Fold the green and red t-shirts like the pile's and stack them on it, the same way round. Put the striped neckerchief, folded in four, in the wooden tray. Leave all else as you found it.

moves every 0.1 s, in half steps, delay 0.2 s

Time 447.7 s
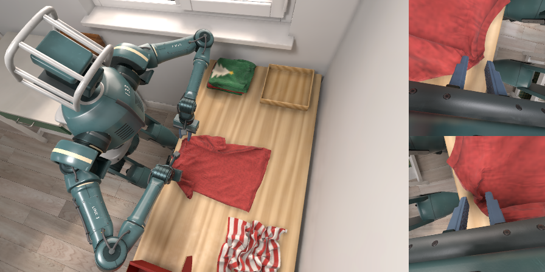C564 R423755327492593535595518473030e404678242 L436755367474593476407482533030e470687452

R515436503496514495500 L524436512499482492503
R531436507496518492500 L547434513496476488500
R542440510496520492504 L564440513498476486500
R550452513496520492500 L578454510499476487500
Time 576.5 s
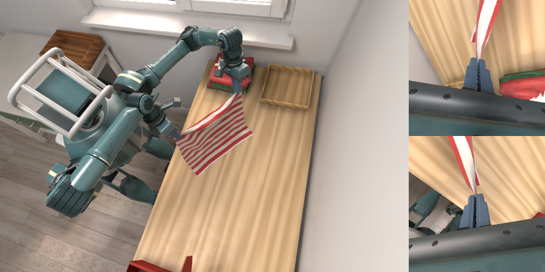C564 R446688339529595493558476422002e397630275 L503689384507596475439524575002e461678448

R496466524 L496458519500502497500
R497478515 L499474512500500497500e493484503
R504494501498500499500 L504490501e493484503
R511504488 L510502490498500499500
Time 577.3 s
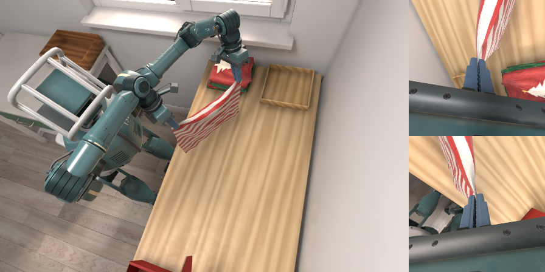C564 R447680343530595488556472422002e396627283 L505679387511596473441528576002e460673448

R526528467 L526528469496500499500
R524530468498500496500 L524530468
R522534469 L524534468496502499500
R522536469498500496500 L523536470
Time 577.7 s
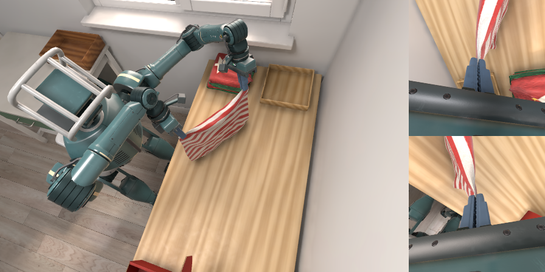C564 R453685335532594487555470422002e398629279 L510684380511595470441530575002e463674444

R522538472 L524538473496500499500
R522538472500500497500e506510485 L522538472494500501500
R522538472500500497500e503510485 L522538472
R522540472498500496500 L522540472497500500500
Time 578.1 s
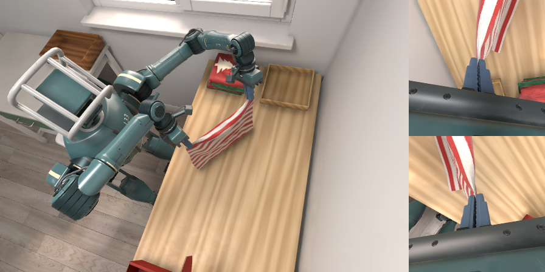C564 R457693329534593486555468422002e400632274 L515692373511594467441532574002e465676441

R522540472498500496500 L522540472496500499500
R522538472 L522538472
R522536472500500497500 L522536472497500500500
R521536470 L522536472497500500500
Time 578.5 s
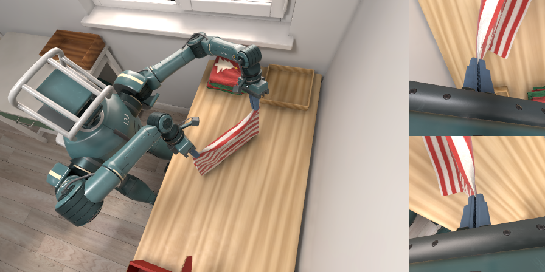C564 R462702323536592485554466423002e401635271 L520701367510593465441534573002e468679438

R521536470500500497500 L522536472
R522538472 L522536472497500498500
R523536470500500497500 L522536472
R523536470 L524538473497500500500
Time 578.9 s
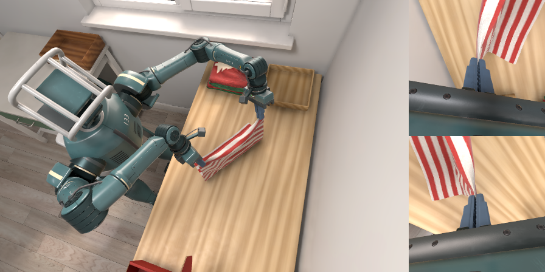C564 R467709317537592485553465423002e403639268 L525709361509593463441535573002e470681434

R522536472497500498500 L522536472497502500500
R521536473 L522536472497502500500
R519532477500500497500 L520532475497500500500
R516528477500500497500 L516528480
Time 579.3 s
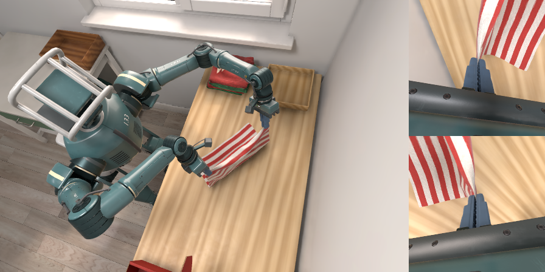C564 R471717310538591484553464423002e405643265 L529717354509592461442536573002e473684429

R511520484 L512520486498500499500
R507512490 L508512491
R503506495 L503506495
hold
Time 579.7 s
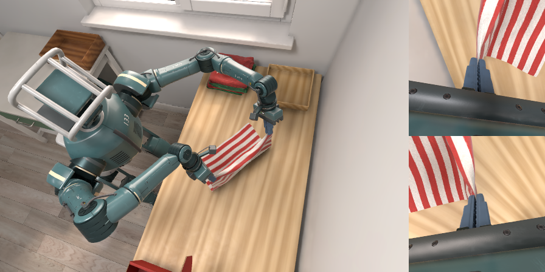C564 R474723306539590483553463423002e407646263 L533722350509591460441537572002e475686424

hold
hold
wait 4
R497502505 L497504505
R492506511 L493508510499500502500
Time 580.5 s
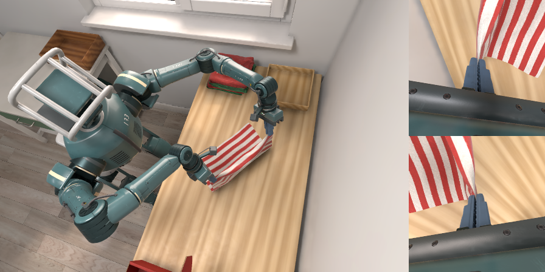C564 R475723306539590483553463423002e407647262 L533722350509591460441537572002e475687424

R487510518501500498500e504494512 L490512515
R485514521e504492515 L487516518496502502500
R483518525501500498500 L485520521
R481520528501502498500 L483524525498502503500
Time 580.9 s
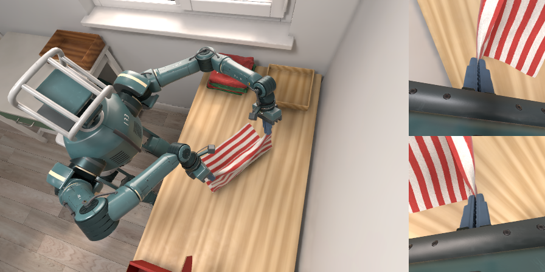C564 R473725308540590484552463423002e408646264 L531724352508591460441537572002e474688426

R481522528501502498500 L483524525498504503500
R481524528 L484526523
R482526526 L484526523
R482526526500502500500 L484526523
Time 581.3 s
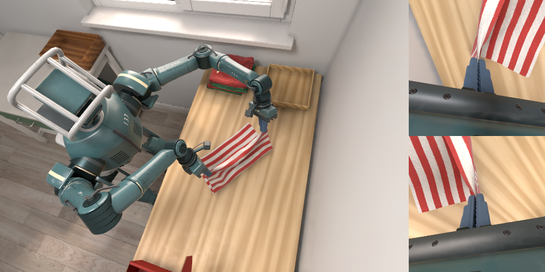C564 R469729314541590484551463422002e409646267 L528729358506590458442538572002e471690432

R483528525 L485528521500502500500
R483530525 L485528521
R483528525 L485528521502502501500
R483528525500502500500 L486528520500502500500
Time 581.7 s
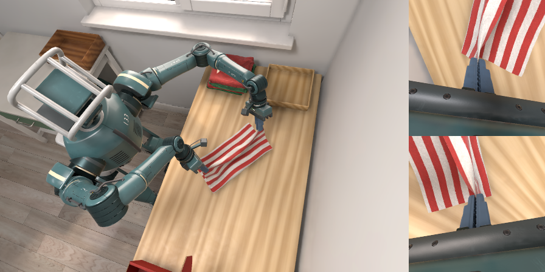C564 R465735320541590483550463422002e412647272 L525735362505590457443538573002e468692438

R484528523 L486530520500502500500
R484530523 L485530521
R484530523501502498500 L486530520
R486530524e513510531 L486530520500502500500
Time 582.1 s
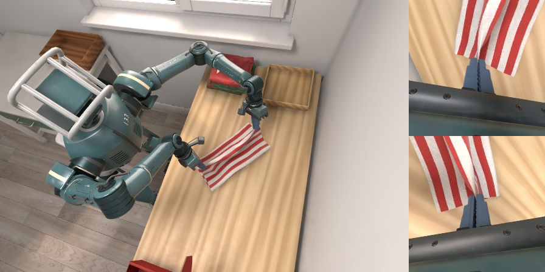C564 R462741325540590483550463422002e415649277 L522741367505590458444538574002e466694443

R484530523 L486530520
R484530523 L486532520
R485532521 L486532520500502500500
R486532520500502500500e517528517 L485530519
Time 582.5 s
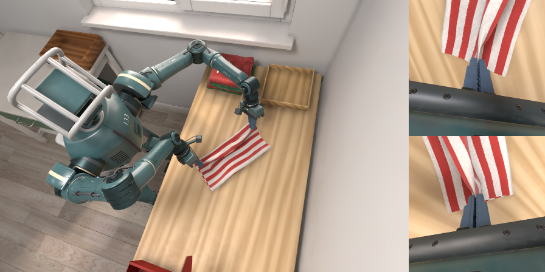C564 R458748330541590483549463421002e418652283 L519748371505590458444537574002e462696447

R487528518e517534507 L487526515
R489522516e515532503 L491524513
R492516511e511526498 L493518510
R495510507e508522499 L494512508
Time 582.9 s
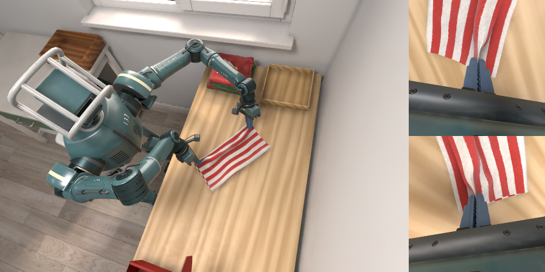C564 R455754334540590482548463421002e422657286 L516754375504591458445537574002e460697450

R498506503e505514496
R499502502e501504498
hold
hold
